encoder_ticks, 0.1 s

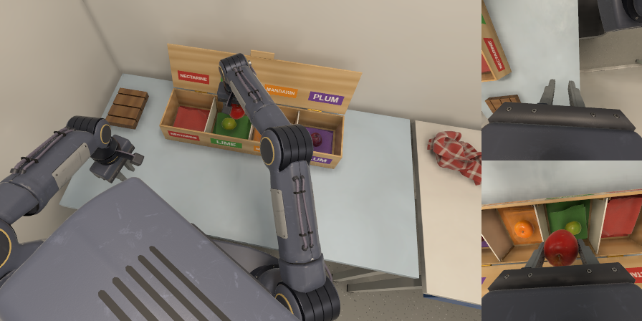R joints -29 70 -2 43 -19 72 34, 618 70 170, 11 0 -99, 0 100 0, 61. L joints 19 -8 4 123 -21 61 74, 291 323 242, 0 -1 -100, -98 20 0, 26. Torso joints 566. Base. Camera 37 -58 1003, 42 8 -90, 19 -98 0
1717,2841,2024,2537,1826,2872,2436,61,2261,1957,2098,3451,1807,2744,2884,26,566,0,0,2048

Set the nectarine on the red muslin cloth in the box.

1705,2863,2025,2504,1829,2886,2444,58,2260,1957,2100,3453,1808,2744,2888,26,566,0,0,2048
